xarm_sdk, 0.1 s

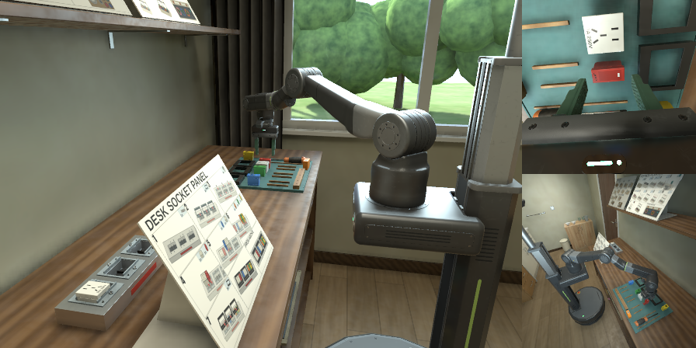R 549 -601 80, 0 0 -100, 100 0 0, 62. Base. Camera 216 1038 541, 20 -93 -32, -98 -21 0
arm.set_servo_cartesian([548.7, -600.8, 80.1, 179.9, -0.1, 90.2])
arm.set_gripper_position(476)
base.move(0.0, 0.0, 0.0)

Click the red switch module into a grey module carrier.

arm.set_servo_cartesian([549.2, -598.4, 79.8, 179.9, -0.1, 90.2])
